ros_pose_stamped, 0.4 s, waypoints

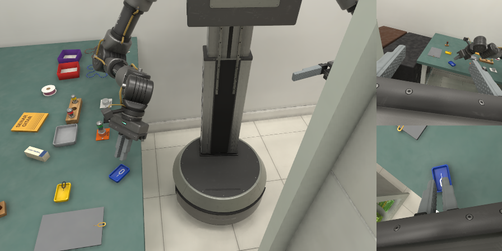R 454 -385 76, 46 -32 -83, -56 -83 0, 11. L 492 106 339, 29 -96 -7, -96 -28 -4, 110. Camera 995 -178 714, -72 0 -69, 1 100 -1
right_pose: {position: {x: 0.4543, y: -0.3854, z: 0.0756}, orientation: {x: 0.914, y: -0.281, z: 0.279, w: 0.087}}
right_gripper: {position: 0.0110}
left_pose: {position: {x: 0.4923, y: 0.1063, z: 0.3391}, orientation: {x: 0.578, y: -0.448, z: 0.555, w: 0.397}}
left_gripper: {position: 0.1100}

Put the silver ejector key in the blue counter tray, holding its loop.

right_pose: {position: {x: 0.4330, y: -0.3734, z: 0.0956}, orientation: {x: 0.893, y: -0.273, z: 0.341, w: 0.104}}
right_gripper: {position: 0.0599}
left_pose: {position: {x: 0.4932, y: 0.1058, z: 0.3387}, orientation: {x: 0.578, y: -0.448, z: 0.554, w: 0.397}}
